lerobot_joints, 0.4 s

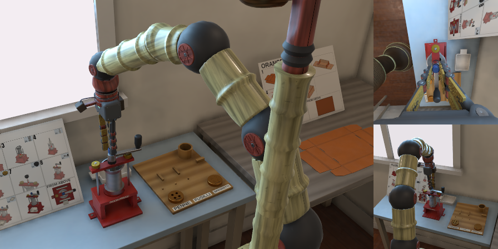R joints -2 23 24 74 0 58 105, 691 22 268, 0 -1 -100, 98 -22 0, 20. Torso joints 272. Camera -304 641 1118, 61 -57 -55, -67 -74 3
{"j1.pos": -2.0, "j2.pos": 23.2, "j3.pos": 24.2, "j4.pos": 74.0, "j5.pos": -0.4, "j6.pos": 58.4, "j7.pos": 104.7, "grip.pos": 15, "t1.pos": 272.0}

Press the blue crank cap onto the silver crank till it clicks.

{"j1.pos": -1.9, "j2.pos": 23.4, "j3.pos": 24.4, "j4.pos": 74.1, "j5.pos": -0.4, "j6.pos": 58.1, "j7.pos": 104.6, "grip.pos": 0, "t1.pos": 272.0}
